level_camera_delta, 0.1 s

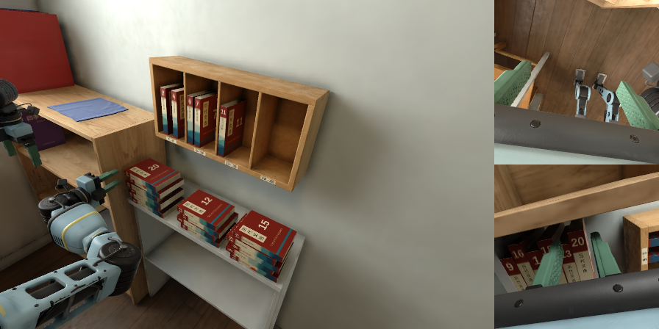R -426 550 719, 41 1 91, 1 -100 1, 36. L -680 463 670, 0 100 0, 93 0 -36, 110. Base. Camera 685, 6 52 85, 99 -12 0

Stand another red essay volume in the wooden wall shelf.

R511500526500501500500 L500500500
